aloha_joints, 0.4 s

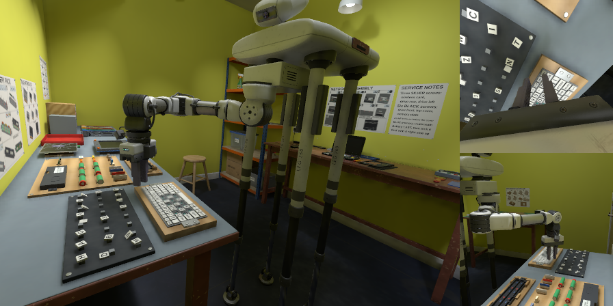R joints 66 90 -91 120 -89 89 -77, 651 -45 48, -2 0 -100, -75 -66 2, 24. Torso joints 607. Base. Camera 803 602 284, -59 -78 -21, -81 59 8
[1.158, 1.576, -1.597, 2.100, -1.558, 1.558, -1.348, 0.22, 0.607, 0.000, 0.000, 0.000]

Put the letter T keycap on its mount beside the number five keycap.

[1.132, 1.575, -1.607, 1.938, -1.577, 1.542, -1.997, 0.22, 0.607, 0.000, 0.000, 0.000]
